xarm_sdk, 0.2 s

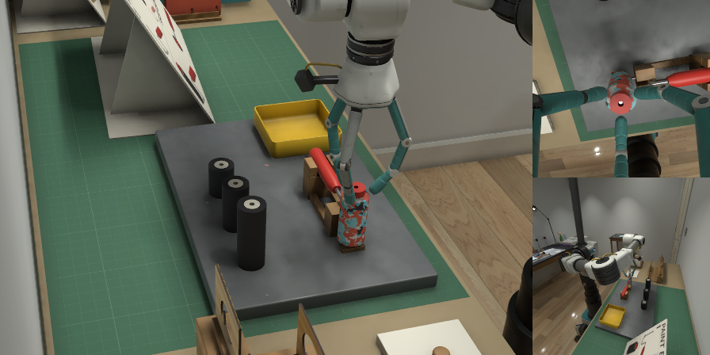R 402 2 130, 0 -1 -100, -65 -76 1, 36, tips 0 -25 199, 21 12 200, -21 12 200. Camera 825 937 831, -25 -79 -56, -96 28 2
arm.set_servo_cartesian([402.1, 1.8, 129.7, 179.6, 0.0, -40.7])
arm.set_gripper_position(175)
arm.move_thumb(0.0, -25.2, 199.3)
arm.move_index(20.9, 12.0, 199.7)
arm.move_middle(-20.9, 11.9, 199.7)

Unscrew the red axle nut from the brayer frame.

arm.set_servo_cartesian([403.4, 2.1, 129.1, 179.6, 0.0, -40.7])
arm.set_gripper_position(89)
arm.move_thumb(0.0, -16.7, 199.3)
arm.move_index(13.1, 7.9, 198.7)
arm.move_middle(-13.2, 7.8, 198.8)
